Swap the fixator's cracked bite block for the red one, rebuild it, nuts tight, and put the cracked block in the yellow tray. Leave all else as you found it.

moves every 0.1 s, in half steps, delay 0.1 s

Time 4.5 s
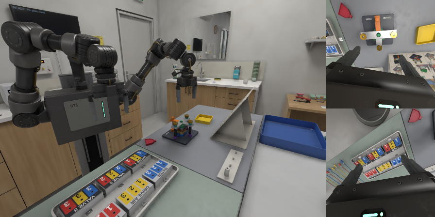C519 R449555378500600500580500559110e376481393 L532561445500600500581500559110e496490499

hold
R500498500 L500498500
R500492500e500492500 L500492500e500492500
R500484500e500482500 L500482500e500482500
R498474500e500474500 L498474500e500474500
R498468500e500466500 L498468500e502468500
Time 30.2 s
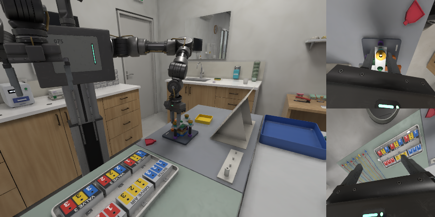C519 R414524351500600500581500559110e360419350 L515592434500600500442500582034e532489482

L500500500500588500500
L500502500500552500500
L500500500500524500500
hold
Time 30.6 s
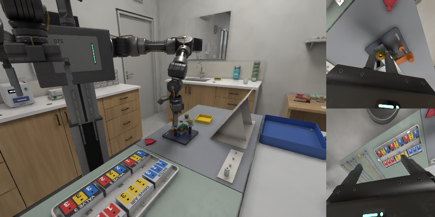C519 R414524351500600500580500559110e360419350 L515592434500600500495500600025e532488481

hold
hold
hold
L500500500500450500500
L500500500500400500500e501504504
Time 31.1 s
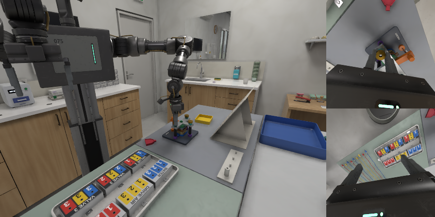C519 R414524351500600500580500559110e360419350 L515592434500600500492500600025e532488481

L500500500500376500500
L500500498500378500500
L500500498500376500500
L500500498500374500500e500506502
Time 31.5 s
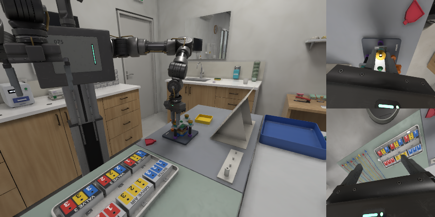C519 R414524351500600500580500559110e359420351 L515592434500600500419500559025e532490482

L500500498500374500500
L500500498500374500500
L500500498500376500500
L500500498500376498500
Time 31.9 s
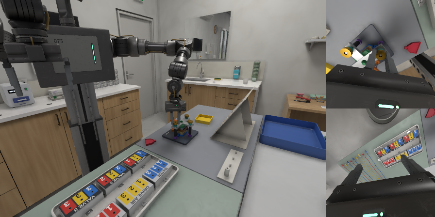C519 R414524351500600500581500559110e360419350 L515592434499600500404499473025e532492484

L500500498500376498500e500506500
L500500498500374500500
L500500498500374500500
L500500498500376500500
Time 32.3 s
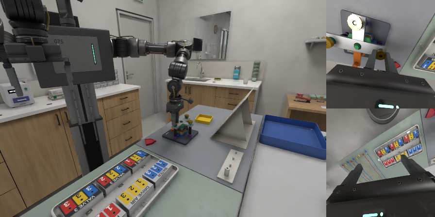C519 R414524351500600500580500559110e359419351 L515592434500600500461500408025e532494485

L500500498500376500500e500506502
L500500498500376498500
L500500498500376500500
L500500498500376500500e500506502
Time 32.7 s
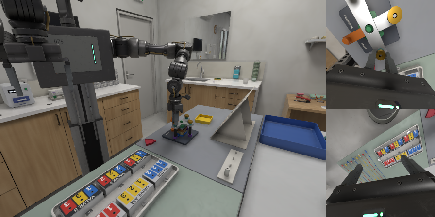C519 R414524351500600500581500559110e359419351 L515592434500600500538500407025e532495485

L500500500500376500500
L500500500500376500500
L500500500500374500500
L500500500500374500500e498506498
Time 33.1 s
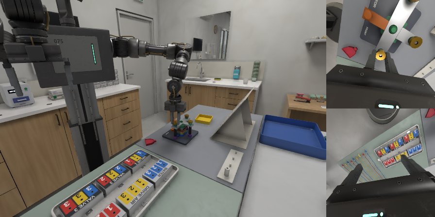C519 R414524351500600500581500559110e360419350 L515592434500600500598500482025e531498486

L500500500500374500500
L500500500500384500510
L500500500500426500509
L500500500500470500500
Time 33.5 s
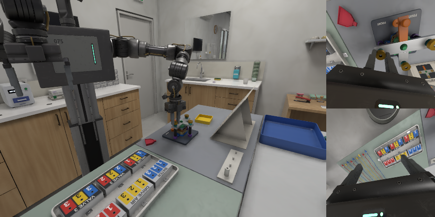C519 R414524351500600500581500559110e360419350 L515592434500600500579500562028e531499487

hold
L498500500500508500500
L498500500500552500500
L500500500500596500500e501492496
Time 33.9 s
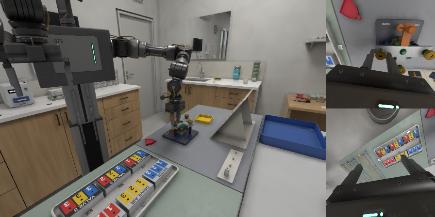C519 R414524351500600500581500559110e360419350 L515592434500600500579500562034e531499487

L500500500500620500500
L500500500500624500500
L500498500500624500500e501490496
L500498500500624500500
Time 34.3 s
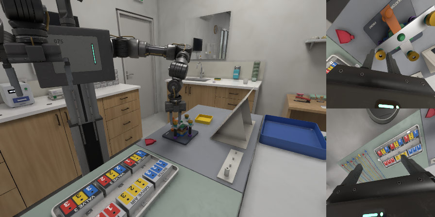C519 R414524351500600500581500559110e360419351 L515592434500600500598500482034e531497486

L498500500500624500500
L500500500500626500500e501486494
L500500500500626500500
L500498500500624500500
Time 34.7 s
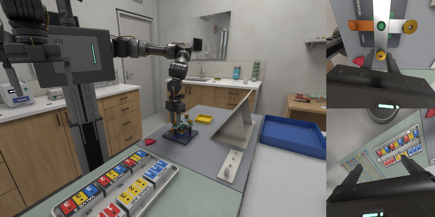C519 R414524351500600500581500559110e360419351 L515592434500600500547500412034e532495485

L500500500500624500500
L500500500500624500500
L500500502500624500500e501488496
L500500500500624500500
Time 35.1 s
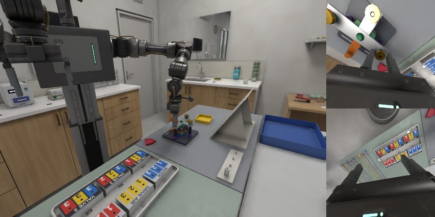C519 R414524351500600500581500559110e359419351 L515592434500600500461500408034e532494484

L500498498500624500500
L500500500500624500500e501488496
L500500500500626500500
L498500500500624500500
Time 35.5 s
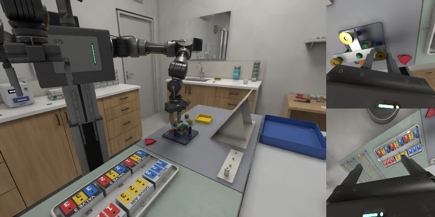C519 R414524351500600500581500559110e359419351 L515592434500600500404500473034e532491483

L498500502500624502500
L500498500500624502500e500488498
L502498500500624500500
L500500500500626500500
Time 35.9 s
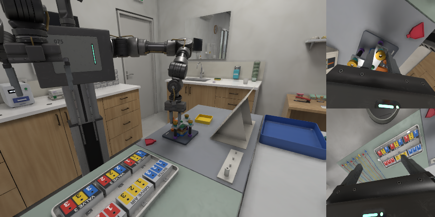C519 R414524351500600500581500559110e359419351 L515592434500600500419500558034e532489482

L500500500500626500500e499488494
L500498500500618500466
L500498500500586500500
L498500500500550500500
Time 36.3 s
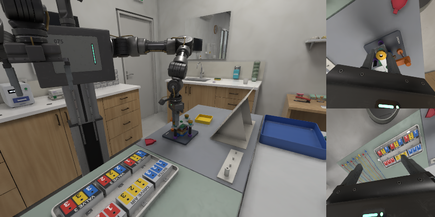C519 R414524351500600500581500559110e360419351 L515592434500600500491500600028e532488481

L500500498500522500500
hold
hold
hold
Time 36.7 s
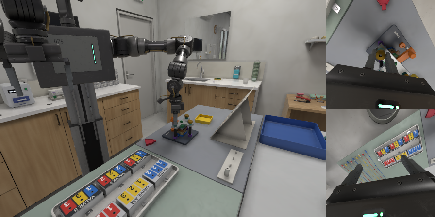C519 R414524351500600500580500559110e360419351 L515592434500600500506500600026e532487481

hold
L500500500500450500500e502498502
L500500500500402500500
L500500500500380500500
L500500498500380500500
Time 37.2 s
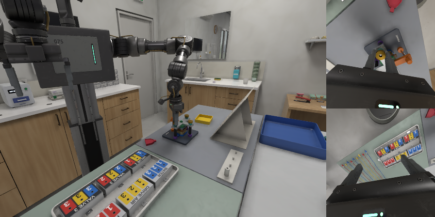C519 R414524351500600500580500559110e360419351 L515592434500600500472500596026e532488481

L500500498500378500500e501508506
L500500498500376500500
L500500498500376500500
L500500498500376500500
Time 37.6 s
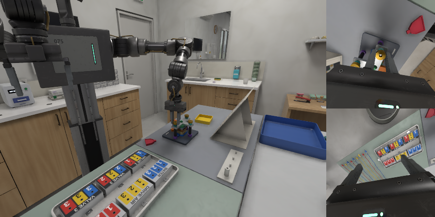C519 R414524351500600500581500559110e360419350 L515592434500600500405499530026e532491483

L500500498500376500500e500506502
L500500498500376498500
L500500498500378498500
L500500498500378500500
